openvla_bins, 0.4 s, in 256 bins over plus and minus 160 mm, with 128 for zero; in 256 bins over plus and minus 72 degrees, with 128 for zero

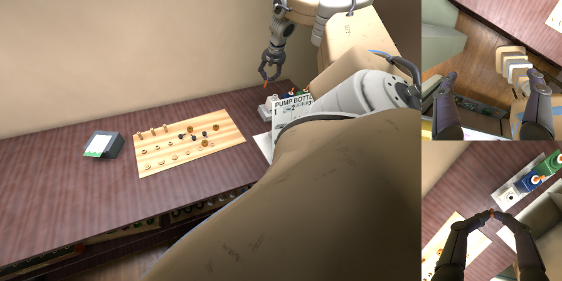R 265 -291 751, 11 39 91, 89 37 -27, 1, tips 0 -9 145, 0 9 146. L -462 176 103, 0 60 80, 67 -60 44, 126, tips 0 75 146, 0 -74 147. Base. Head -48 53. Camera 1468, 0 -59 -80

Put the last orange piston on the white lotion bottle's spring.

175 142 143 128 132 133 0 128 128 128 128 128 128 128 128 128 128 128 128 255 128 128 128 128 128 128 128 128 128 128 128
